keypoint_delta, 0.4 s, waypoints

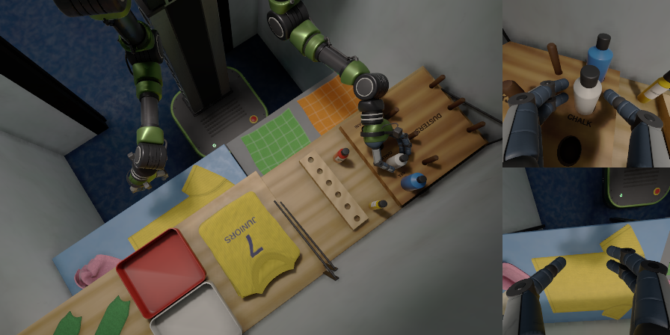R -351 1175 175, 0 100 0, 82 0 57, 60, tips 0 -39 145, 12 38 146, -12 38 146. L 430 983 213, 67 49 -56, -64 0 -76, 51, tips 0 35 146, 12 -33 146, -12 -34 147. Base. Camera 1376, 0 98 19, 100 0 0

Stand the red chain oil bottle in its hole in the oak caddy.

R500500500496500497504500502t500500500i500500500m500500500 L447467531495498493503498498t500501500i500500500m500500500
